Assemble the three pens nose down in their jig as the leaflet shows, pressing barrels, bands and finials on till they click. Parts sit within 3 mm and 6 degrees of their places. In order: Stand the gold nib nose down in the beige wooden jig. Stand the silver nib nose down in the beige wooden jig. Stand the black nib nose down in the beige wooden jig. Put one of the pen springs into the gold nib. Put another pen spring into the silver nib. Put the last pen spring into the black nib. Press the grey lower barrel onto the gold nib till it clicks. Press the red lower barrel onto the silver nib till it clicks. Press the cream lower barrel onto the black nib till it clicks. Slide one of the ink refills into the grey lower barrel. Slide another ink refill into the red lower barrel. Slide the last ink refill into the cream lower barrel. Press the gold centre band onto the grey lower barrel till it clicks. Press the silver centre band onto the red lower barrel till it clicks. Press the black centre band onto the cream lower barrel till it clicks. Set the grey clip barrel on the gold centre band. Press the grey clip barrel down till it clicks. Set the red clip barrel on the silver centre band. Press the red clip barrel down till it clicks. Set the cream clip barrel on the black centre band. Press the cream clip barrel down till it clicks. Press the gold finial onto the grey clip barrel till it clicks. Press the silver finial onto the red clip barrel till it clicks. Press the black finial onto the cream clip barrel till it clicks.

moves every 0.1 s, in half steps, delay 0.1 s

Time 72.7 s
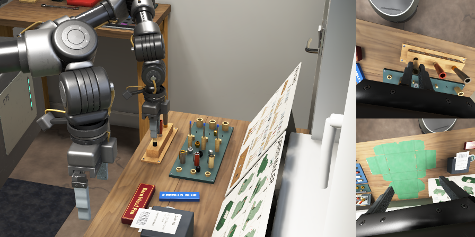C530 R462666456500600500514500599110e399601457 L482740630500600500526500597015e469645684

L500506500
L500504500500500500510
hold
hold
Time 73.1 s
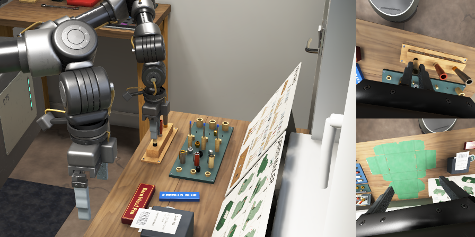C530 R462666456500600500514500599110e399601457 L483741630500600500526500597024e469646684

hold
L499496501
L499480501
L501460501
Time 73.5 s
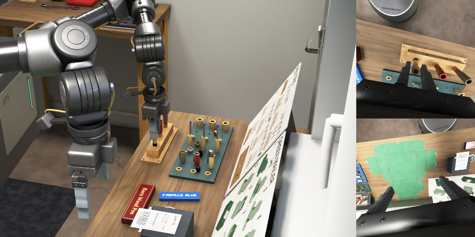C530 R462666456500600500514500599110e399601457 L482740631500600500526500597025e468645685

L516434504500500500497
L534422509
L564436519e484464496
L589464527500500500495e497480486
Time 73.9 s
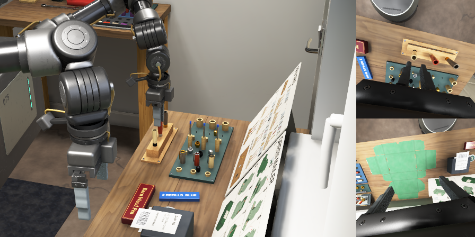C530 R462666456500600500514500599110e399601457 L489726632500600500526500597022e465638686

L602488529
L596502529
L575512522
L548516514
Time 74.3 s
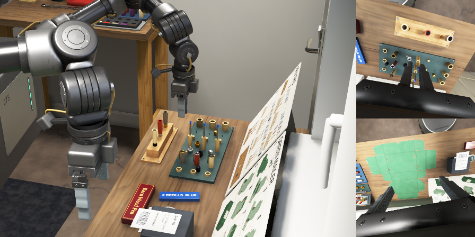C530 R462666456500600500514500599110e399601457 L509726638499600499526501597017e467639682

L523512506501500499500
hold
hold
hold
hold
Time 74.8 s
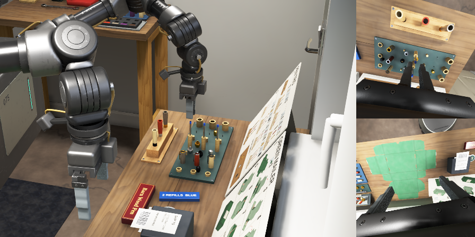C530 R462666456500600500514500599110e399601457 L510727639500600500526500597017e469640680

hold
hold
L500502500
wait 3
L500516500
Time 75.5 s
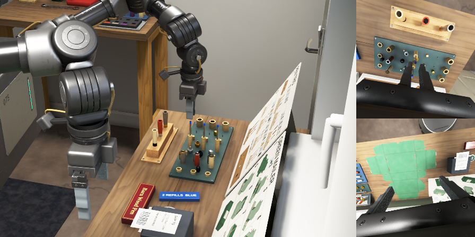C530 R462666456500600500514500599110e399601457 L510727639500600500526500597017e469640680

L499532499
L500542500
L500538500
L500526500
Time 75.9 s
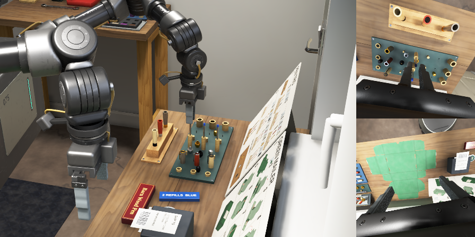C530 R462666456500600500514500599110e399601457 L510734638500600500526500597017e470644680

hold
hold
hold
L500500500500500500483
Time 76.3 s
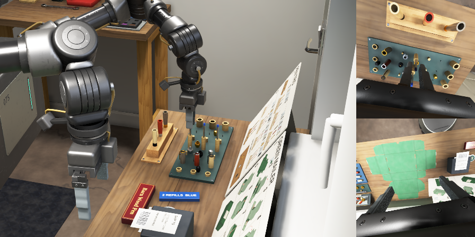C530 R462666456500600500514500599110e399601457 L510736638500600500526500597017e471645680

hold
hold
hold
hold
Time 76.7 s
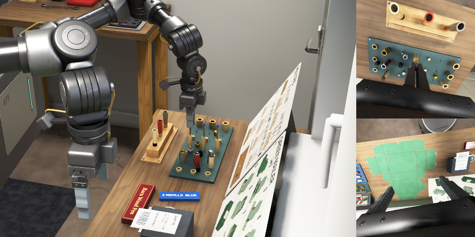C530 R462666456500600500514500599110e399601457 L510736638500600500526500597005e471645680

hold
L500488500
L500468500e492474497
L500448500
L497434500
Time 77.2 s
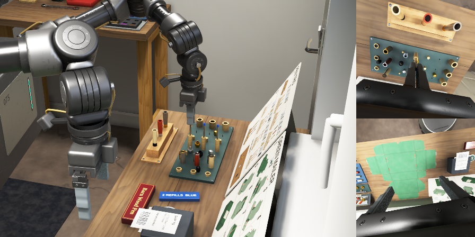C530 R462666456500600500514500599110e399601457 L510729638500600500526500597005e469641680

L493424504
L487412513e470446507
L470418532e453438521
L445440558e438452551
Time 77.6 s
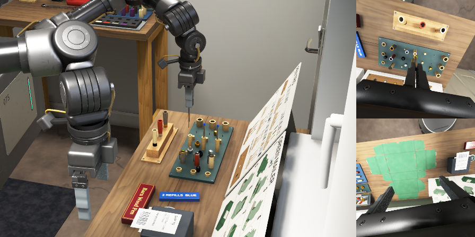C530 R462666456500600500514500599110e399601457 L508714641500600500526500597005e463631682

L426468573e432480576
L422490580e433502586
L435506570
L453516549
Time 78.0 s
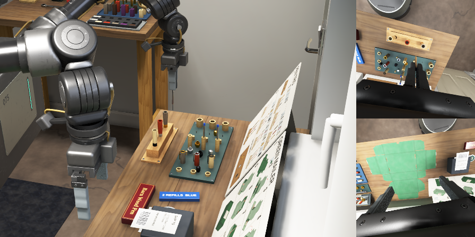C530 R462666456500600500514500599110e399601457 L493710656501600499526501597005e450630698

L473516527
hold
hold
L500500500
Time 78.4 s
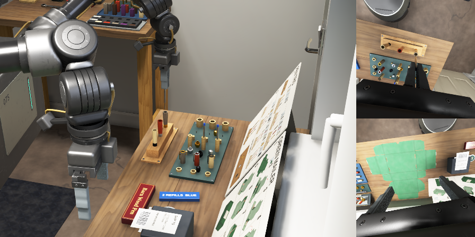C530 R462666456500600500514500599110e399601457 L490712659500600500526500597005e447632702

hold
hold
hold
L500512500500500497500
L500528500499500496500
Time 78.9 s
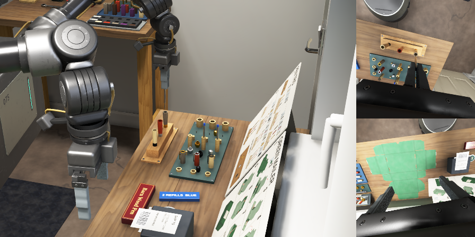C530 R462666456500600500514500599110e399601457 L490713660500600500526500597005e447632702

L499542501
L499550501
L500548500
L500542497
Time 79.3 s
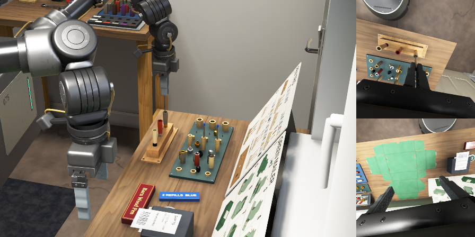C530 R462666456500600500514500599110e399601457 L490721660502600499526500597005e449637704

L499536499
L499534499
L499534501e507510499
L500532500
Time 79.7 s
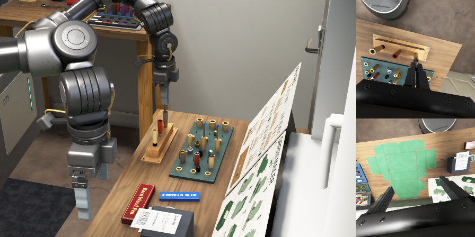C530 R462666456500600500514500599110e399601457 L490729659502600499526500597005e451641704

L500524500
L500518500
L500510500
hold
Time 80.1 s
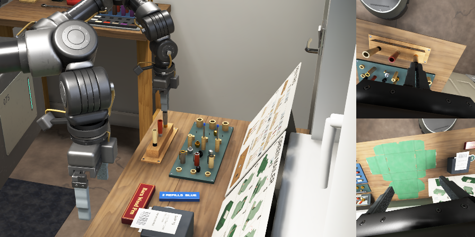C530 R462666456500600500514500599110e399601457 L490734660502600499526500597005e452643704

hold
hold
L500500500500500500510
hold
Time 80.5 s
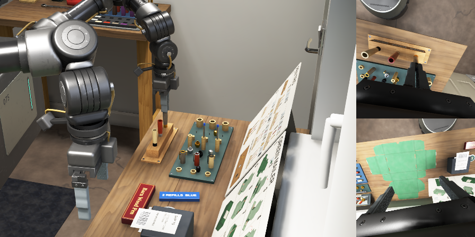C530 R462666456500600500514500599110e399601457 L490734659502600499526500597005e452643704

hold
hold
L500490500
L499472499
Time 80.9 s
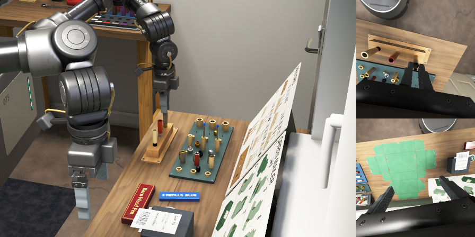C530 R462666456500600500514500599110e399601457 L490733660502600499526500597015e452642704

L509454492
L527442479501500501500
L550450462
L572472445
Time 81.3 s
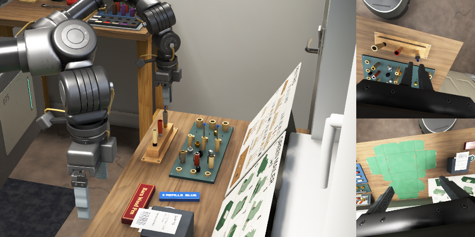C530 R462666456500600500514500599110e399601457 L495724656501600499526500597015e454637699

L585494435501500501503e563484413
L589502434e563490404
L587504437500500500500
L580506441
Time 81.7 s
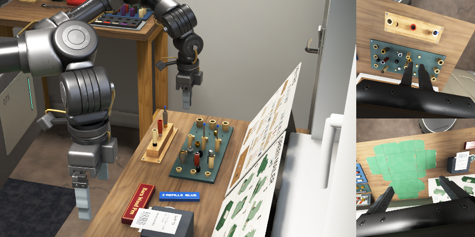C530 R462666456500600500514500599110e399601457 L514723641500600500526500597018e466635680

L562512452500500500500
L538524471
L518524487
L504514499
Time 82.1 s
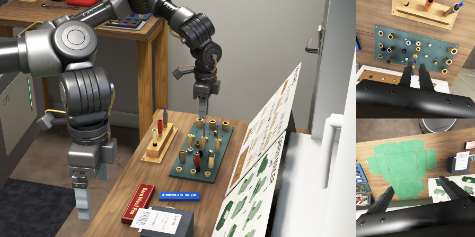C530 R462666456500600500514500599110e399601457 L521727636499600500526500597018e473639670

hold
L499500501
hold
L501502499
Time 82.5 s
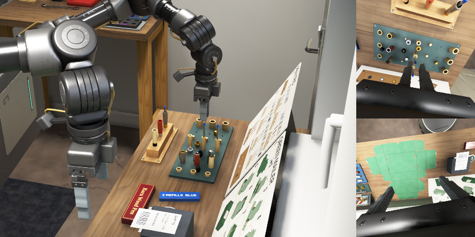C530 R462666456500600500514500599110e399601457 L521727636500600500526500597018e473639670

L500516500
L500532500
L499542501
L500540500e508532509
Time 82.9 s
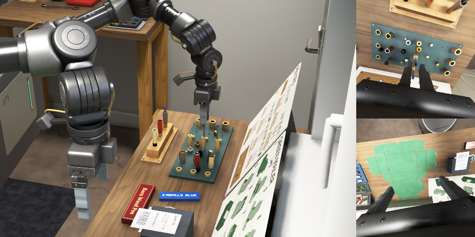C530 R462666456500600500514500599110e399601457 L521733636500600500526500597018e474642670

L500526500e506526509
hold
L500502500
hold
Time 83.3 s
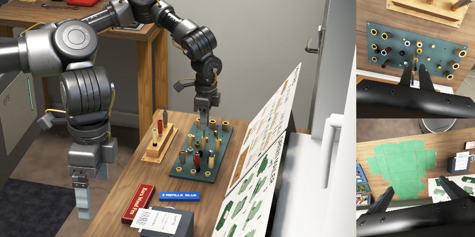C530 R462666456500600500514500599110e399601457 L521736636500600500526500597018e475646671

L499500499500500500482
hold
hold
hold
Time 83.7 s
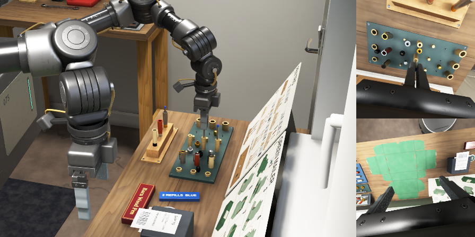C530 R462666456500600500514500599110e399601457 L521736636500600500526500597005e475646671

L500490500
L500472500
L500452500
L499438501
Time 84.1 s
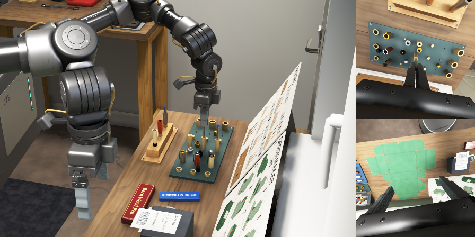C530 R462666456500600500514500599110e399601457 L521731636500600500526500597005e474643671

L496426501
L489418503
L469420508e467446515
L438434517e452440537
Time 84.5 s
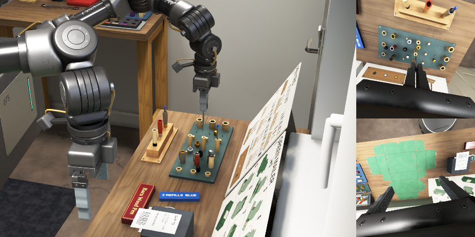C530 R462666456500600500514500599110e399601457 L519716636500600500526500597005e469634672

L411456524e442452561
L395480528e443474576
L394498529e449494576
L398506528e452502570
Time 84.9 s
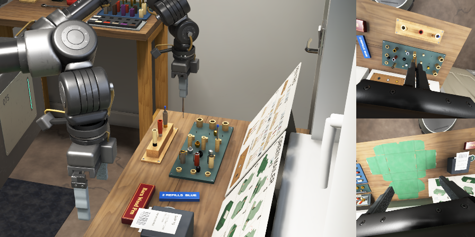C530 R462666456500600500514500599110e399601457 L499710641501600500526500597005e458627686

L415510522
L441514514
L466514508
hold
